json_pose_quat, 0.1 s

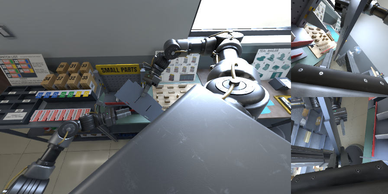R 368 -253 328, -17 80 -57, 82 -21 -54, 8. L 363 -137 271, -34 -93 -11, -80 23 56, 36. Base. Head -41 56. Camera 105 -46 795, 42 -37 -83, -65 -76 0
{"right": {"position": [0.368, -0.253, 0.328], "rotation": [0.438, -0.764, -0.451, -0.146], "gripper": 0.008}, "left": {"position": [0.363, -0.137, 0.271], "rotation": [0.634, 0.587, -0.461, 0.204], "gripper": 0.036}, "base": [0.000, 0.000, 0.000], "head": [-0.714, 0.974]}

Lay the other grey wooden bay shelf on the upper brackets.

{"right": {"position": [0.373, -0.244, 0.330], "rotation": [0.450, -0.767, -0.433, -0.150], "gripper": 0.000}, "left": {"position": [0.362, -0.138, 0.271], "rotation": [0.633, 0.587, -0.461, 0.204]}}
